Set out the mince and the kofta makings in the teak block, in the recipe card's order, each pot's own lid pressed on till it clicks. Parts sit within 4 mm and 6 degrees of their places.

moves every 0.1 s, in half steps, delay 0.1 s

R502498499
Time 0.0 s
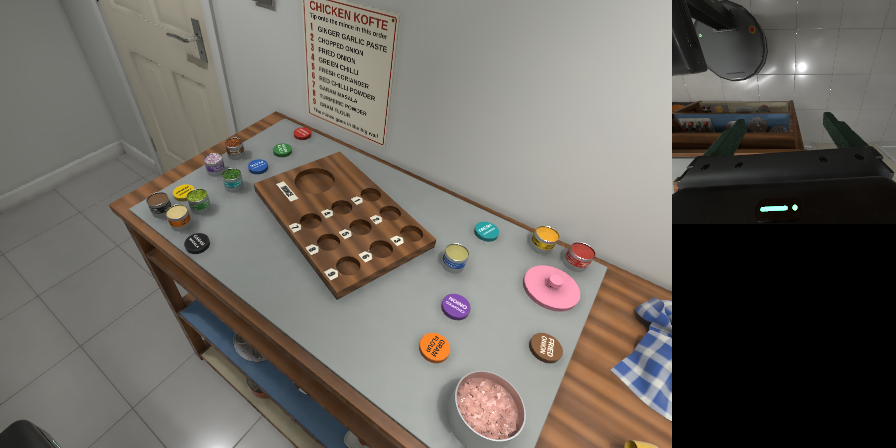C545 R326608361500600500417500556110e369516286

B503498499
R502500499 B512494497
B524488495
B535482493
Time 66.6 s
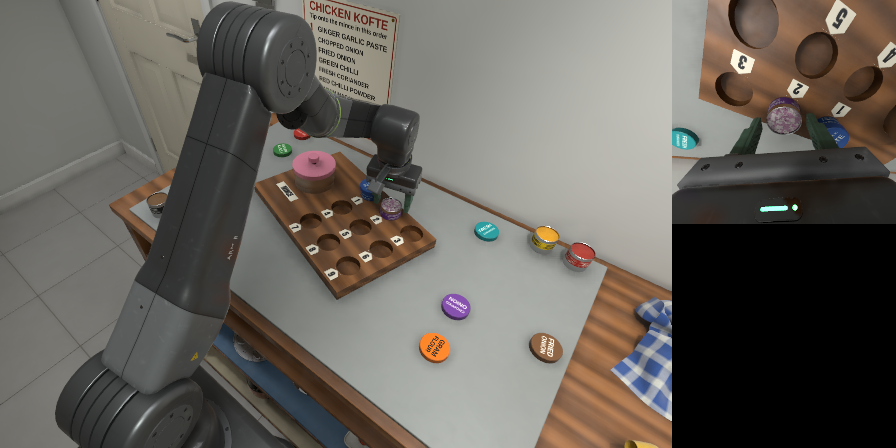C545 R535655421508599515410500544063e479543357

R532458429500514500500
R542496407500520500500
R549516398500522500500
R549516398500520500500
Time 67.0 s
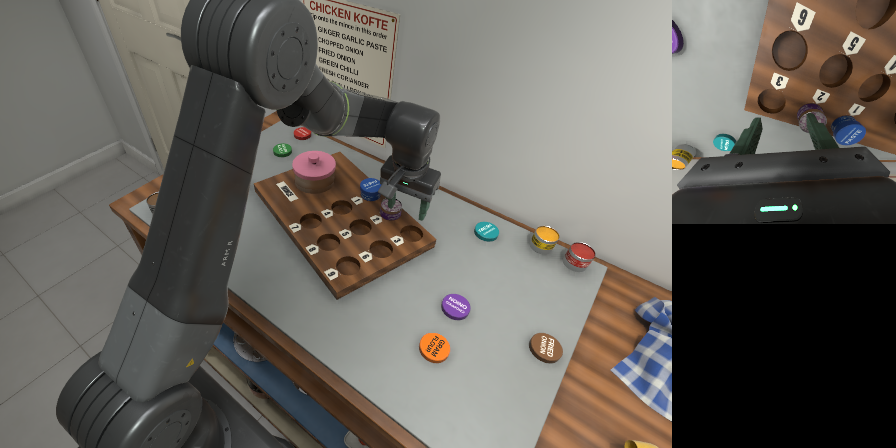C545 R544651404510598514417500555074e482537347

R546516396500520500500
R546516396500520500500
R546516396500522500500
R547516398500522500500
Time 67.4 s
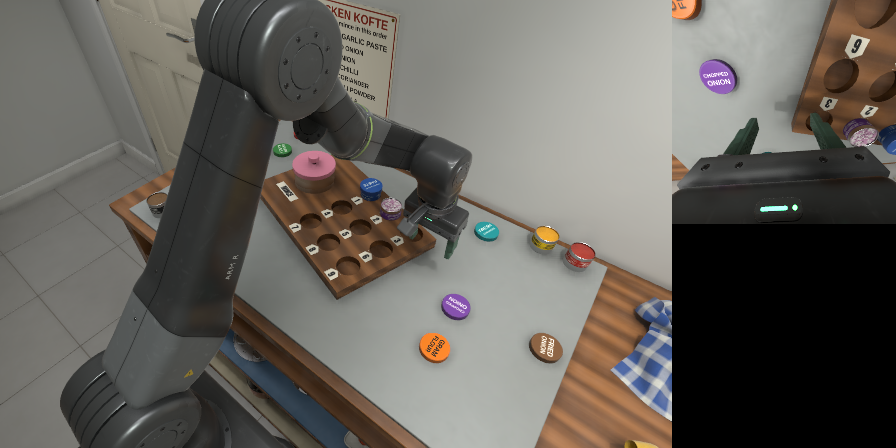C545 R554655382511598513426499567074e488535339

R545516399499520498500
R543518404497518499500
R532524429498514501500
R518526457500510500500
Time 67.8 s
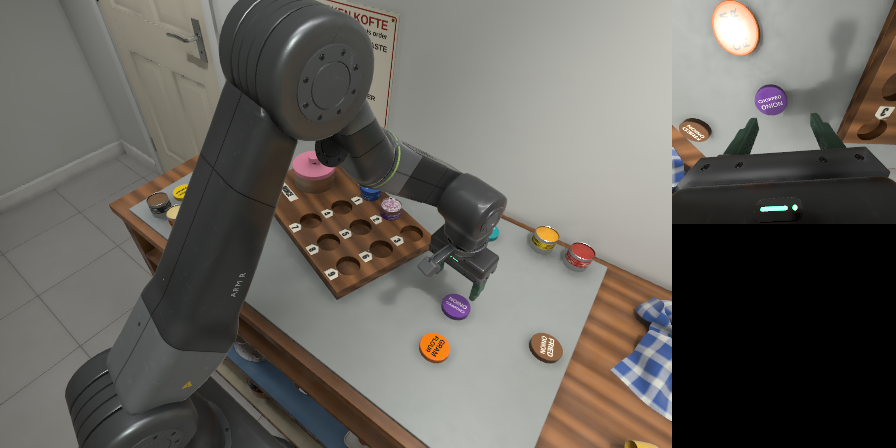C545 R563660363513599511435500576074e495536332

R506516480
hold
R497498499
hold
hold
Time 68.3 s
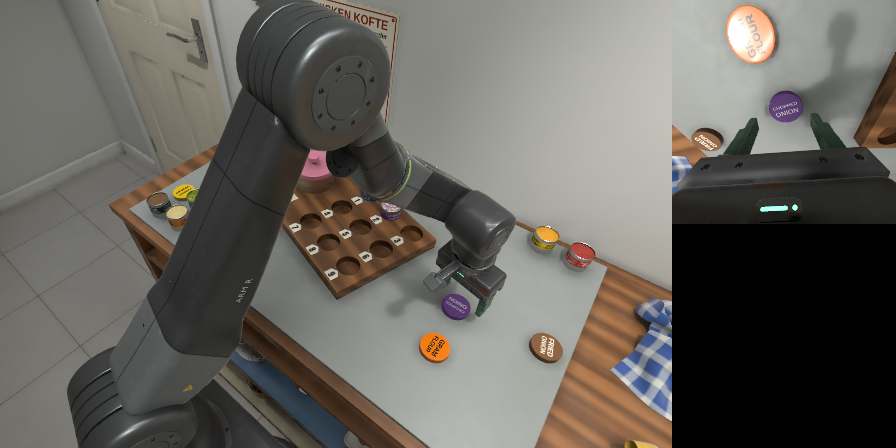C545 R564662360513599511437500578074e496536331

hold
R496498502
hold
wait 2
R496516500
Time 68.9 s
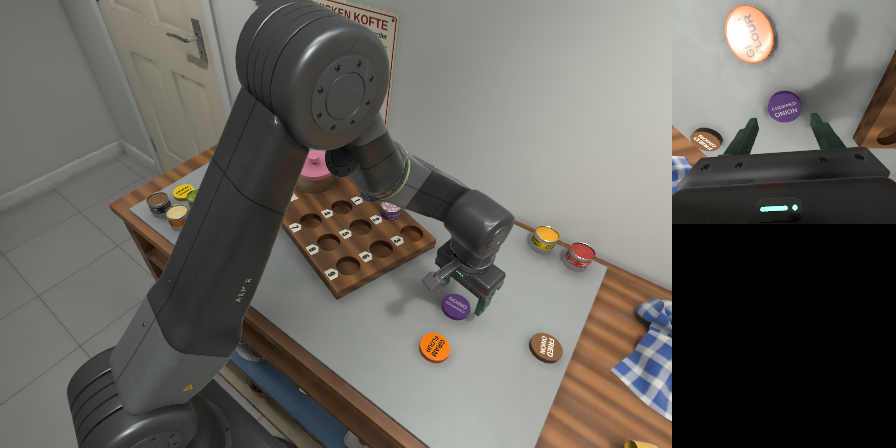C545 R564662360513599511437500578074e496536332

R494534501
R495540502
R496534502500500500469
R497520499
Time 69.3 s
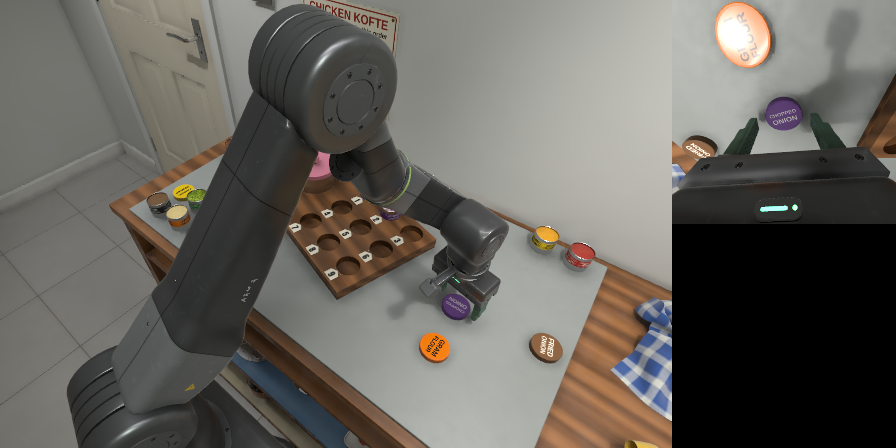C545 R563669361513599511437500578074e499540334

R499510498
hold
hold
R497498499
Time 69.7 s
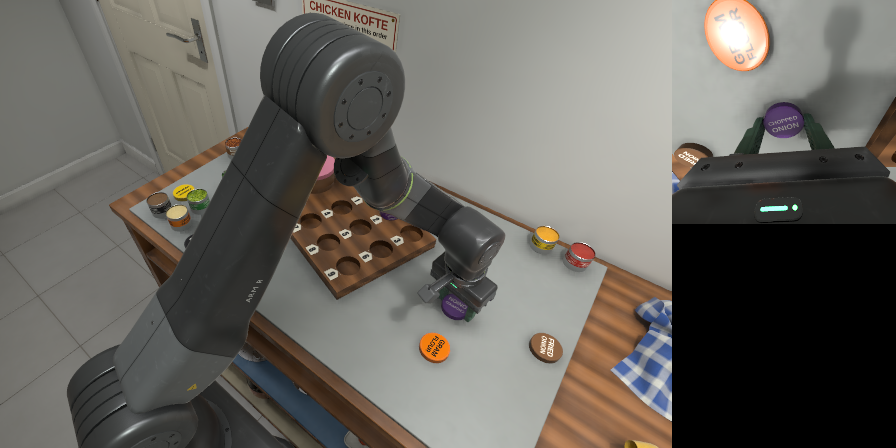C545 R563671361513599511437500578054e500541335

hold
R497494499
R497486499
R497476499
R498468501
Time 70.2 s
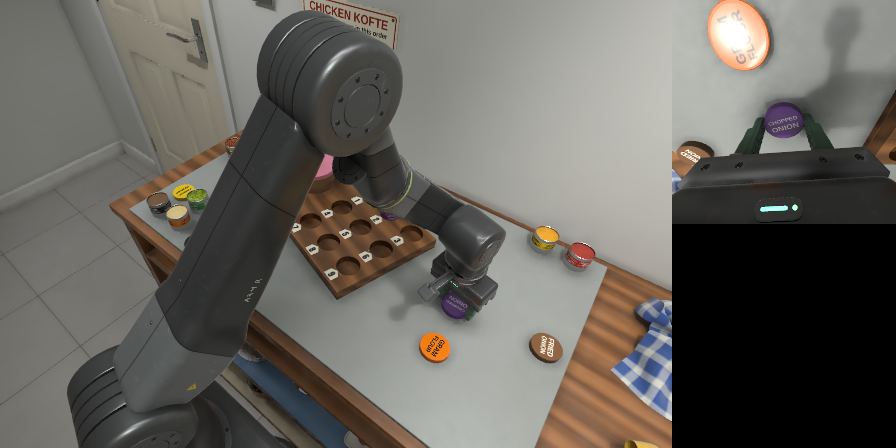C545 R563668361513599511437500578054e499539334

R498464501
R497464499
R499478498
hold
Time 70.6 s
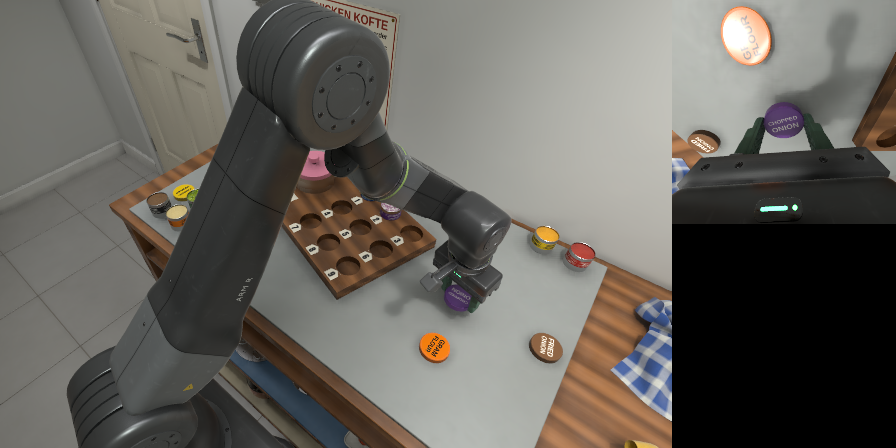C545 R563662361513599511437500578055e496536332

hold
hold
hold
R491482510499498498500
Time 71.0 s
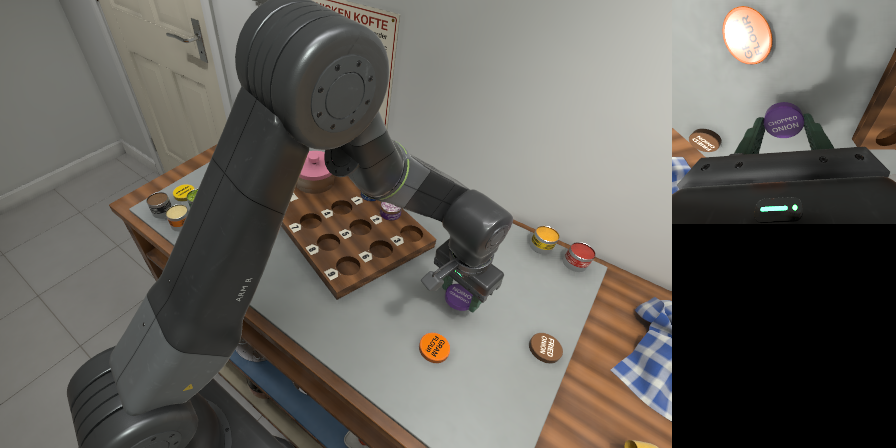C545 R563662361513599511437500578055e496536332

R484466527499494498500
R470460557500488500500
R460466583501484502500
R454474599500480500500
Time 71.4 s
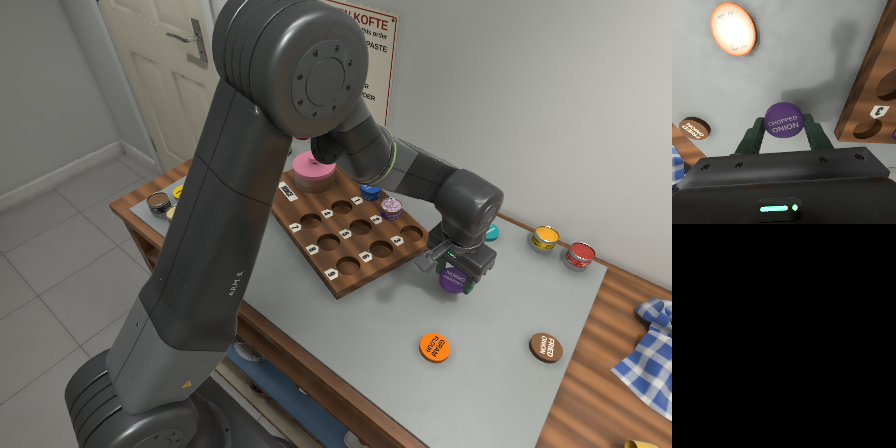C545 R558655372512599512431500573054e490534335

R451480602500478500500
R449484601502478499500
R449488601503480501500
R449488603501480502500
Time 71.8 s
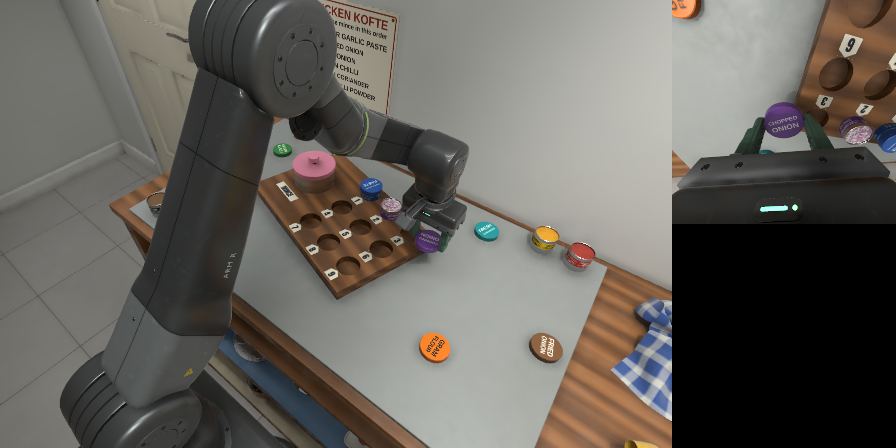C545 R548652394511598514421500561054e484535343

R451490602500478500500
R451492602502478499500
R453496595502480499500
R463504575500484500500
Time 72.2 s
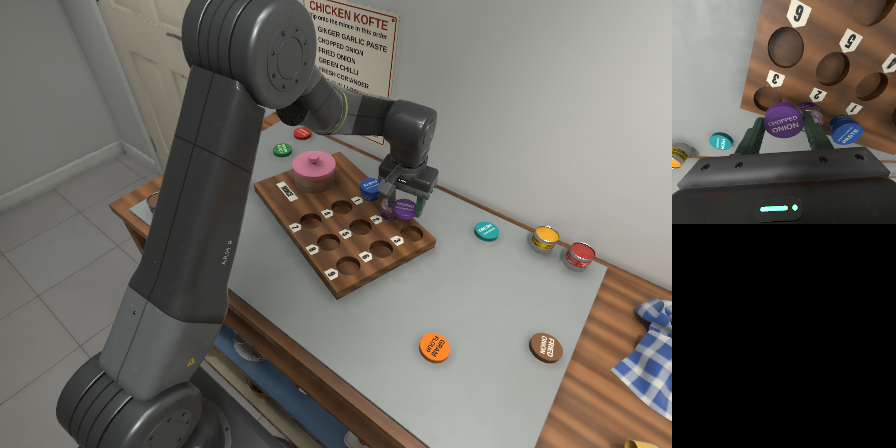C545 R538651416509599515412501548054e479540353

R476508550501488502500
R488506523
hold
R499498498
